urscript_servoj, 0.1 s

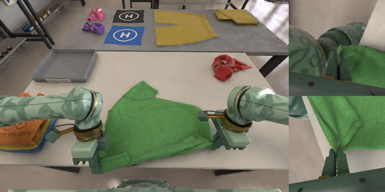R joints 59 66 -71 139 114 -114 19, 281 -253 60, -20 0 -98, 98 -1 -20, 4. L joints 67 43 -82 135 136 -118 42, 206 146 84, -55 0 -83, 83 0 -55, 3. Torso joints 290. Base. Head 0 54. Camera 158 0 516, 59 0 -81, 0 -100 0
servoj([1.0333, 1.1531, -1.2440, 2.4279, 1.9973, -1.9941, 0.3277]) # right
rq_move(246) # right
servoj([1.1664, 0.7516, -1.4262, 2.3599, 2.3821, -2.0532, 0.7390]) # left
rq_move(249) # left
set_torso([0.290])
set_base([0.000, 0.000, 0.0000])
set_head([-0.0016, 0.9415])

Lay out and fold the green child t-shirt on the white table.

servoj([1.0339, 1.1531, -1.2442, 2.4278, 1.9984, -1.9949, 0.3281]) # right
rq_move(241) # right
servoj([1.1170, 0.7604, -1.4337, 2.3376, 2.3303, -2.0498, 0.7014]) # left
rq_move(247) # left
set_base([0.000, 0.000, -0.0001])
